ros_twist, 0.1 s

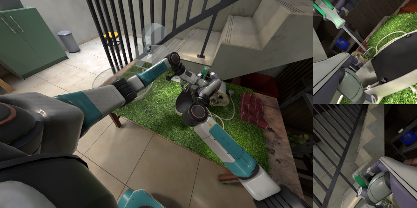R 633 82 271, 79 62 2, 60 -77 21, 10, tips 16 32 121, 22 59 122, 5 55 121, -13 55 118, -27 56 107. L 697 130 94, 20 -15 -97, -13 97 -18, 71, tips 15 -7 122, 20 -96 121, 4 -89 123, -12 -87 119, -28 -88 105. Camera 174 42 544, 53 35 -77, 55 -84 0

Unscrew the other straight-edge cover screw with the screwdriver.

right_twist: {linear: {x: -0.001, y: 0.013, z: 0.000}, angular: {x: -0.22, y: 0.01, z: 1.35}}
right_gripper: {position: 0.000}
right_thumb: {thumb_x: 0.000, thumb_y: 0.000, thumb_z: 0.000}
right_index: {index_x: 0.000, index_y: 0.000, index_z: 0.000}
right_middle: {middle_x: 0.000, middle_y: 0.000, middle_z: 0.000}
right_ring: {ring_x: 0.000, ring_y: 0.000, ring_z: 0.000}
right_little: {little_x: 0.000, little_y: 0.000, little_z: 0.000}
left_twist: {linear: {x: 0.000, y: 0.000, z: 0.000}, angular: {x: 0.00, y: 0.00, z: 0.00}}
left_gripper: {position: 0.056}
left_thumb: {thumb_x: 0.000, thumb_y: 0.000, thumb_z: 0.000}
left_index: {index_x: 0.000, index_y: 0.000, index_z: 0.000}
left_middle: {middle_x: 0.000, middle_y: 0.000, middle_z: 0.000}
left_ring: {ring_x: 0.000, ring_y: 0.000, ring_z: 0.000}
left_little: {little_x: 0.000, little_y: 0.000, little_z: 0.000}
